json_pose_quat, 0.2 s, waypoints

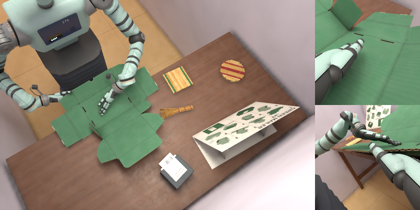R 240 -119 838, -47 80 -36, 87 50 -3, 24, tips 51 86 62, 20 115 87, 4 129 86. L 363 5 814, -64 -46 -61, -73 60 32, 29, tips 47 -88 62, 24 -122 79, 15 -137 72. Base. Camera 959 -74 2051, -29 23 -93, 56 83 3
{"right": {"position": [0.240, -0.119, 0.838], "rotation": [0.494, -0.420, -0.711, -0.272], "gripper": 0.024, "thumb": [0.051, 0.086, 0.062], "index": [0.020, 0.115, 0.087], "middle": [0.004, 0.129, 0.086]}, "left": {"position": [0.363, 0.005, 0.814], "rotation": [0.440, 0.444, -0.779, 0.046], "gripper": 0.029, "thumb": [0.047, -0.088, 0.062], "index": [0.024, -0.122, 0.079], "middle": [0.015, -0.137, 0.072]}, "base": [0.000, 0.000, 0.000]}

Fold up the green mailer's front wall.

{"right": {"position": [0.304, -0.122, 0.844], "rotation": [0.509, -0.430, -0.720, -0.196], "gripper": 0.027, "thumb": [0.046, 0.087, 0.062], "index": [0.026, 0.123, 0.076], "middle": [0.004, 0.128, 0.086]}, "left": {"position": [0.360, 0.005, 0.805], "rotation": [0.454, 0.446, -0.771, 0.022], "gripper": 0.018, "index": [0.023, -0.122, 0.080], "middle": [-0.010, -0.123, 0.091]}, "base": [-0.001, -0.001, 0.000]}
